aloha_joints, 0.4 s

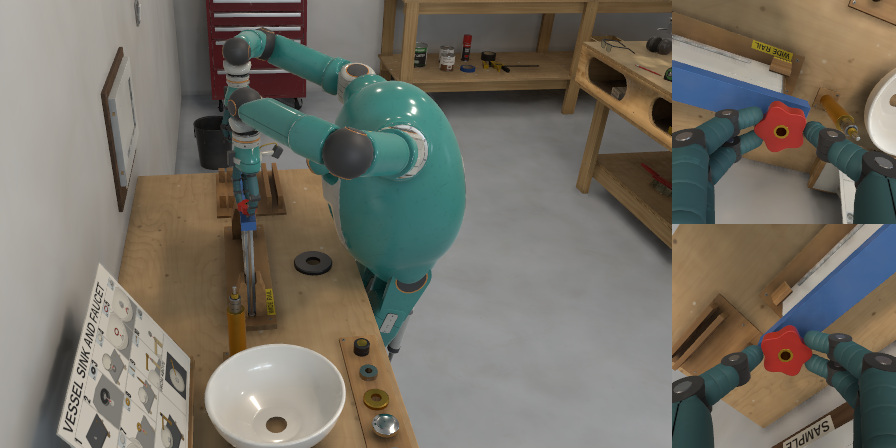R joints 96 63 -59 118 -72 100 -151, 364 -151 332, 0 0 -100, 65 76 0, 35, tips 0 -27 144, 12 25 146, -12 26 146. L joints 111 83 -83 120 -67 89 165, 367 241 335, 2 1 -100, -25 97 0, 34, tips 0 25 144, 12 -26 146, -12 -26 146. Torso joints 484. Base. Camera 419 1564 1069, -16 -84 -51, -98 17 3
[1.938, 1.441, -1.447, 2.100, -1.174, 1.552, 2.873, 0.27, 0.000, 0.025, 0.144, 0.012, -0.026, 0.146, -0.012, -0.026, 0.146, 1.672, 1.108, -1.031, 2.056, -1.259, 1.744, -2.644, 0.28, 0.000, -0.027, 0.144, 0.012, 0.025, 0.146, -0.012, 0.026, 0.146, 0.484, 0.000, 0.000, 0.000]

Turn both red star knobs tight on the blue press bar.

[1.929, 1.440, -1.451, 2.105, -1.185, 1.542, 2.876, 0.16, 0.000, -0.001, 0.134, 0.012, -0.004, 0.139, -0.012, -0.004, 0.139, 1.672, 1.109, -1.030, 2.054, -1.258, 1.744, -2.647, 0.15, 0.000, 0.001, 0.133, 0.012, 0.004, 0.139, -0.012, 0.005, 0.139, 0.484, 0.000, 0.000, 0.000]
